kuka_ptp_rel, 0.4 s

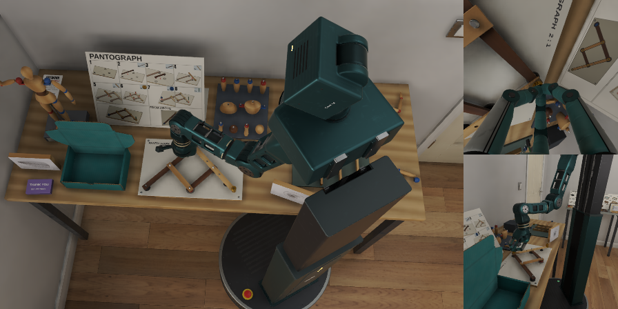R joints -30 14 79 13 -95 79, 433 158 862, 30 -33 -90, 59 -67 45, 0, tips 0 -4 151, 8 4 154, -8 4 153. Torso joints 812. Base. Camera -245 355 2328, 36 -19 -92, -48 -88 0

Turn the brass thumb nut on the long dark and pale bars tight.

PTP_REL {A1 1.14, A2 5.67, A3 -8.54, A4 -3.06, A5 13.32, A6 44.38}
